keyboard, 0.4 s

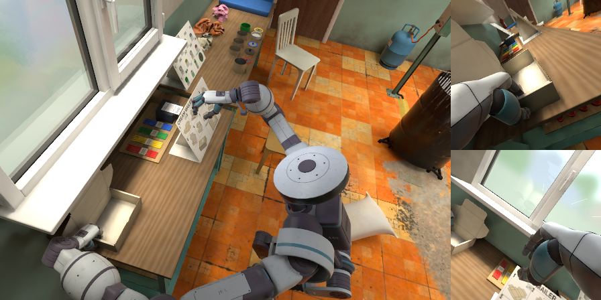R 13 933 974, -42 91 5, -90 -42 9, 31, tips 22 32 153, 30 84 155, 6 84 155. L -398 1289 472, 1 100 2, -19 2 -98, 4, tips 22 -57 150, 30 -80 155, 6 -83 152. Base. Camera 1328, 10 77 63, 99 -13 0

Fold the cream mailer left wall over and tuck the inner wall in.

R> x1 L> r1 z3 thumb -3 21 9 index 0 -14 4 middle 0 -9 3
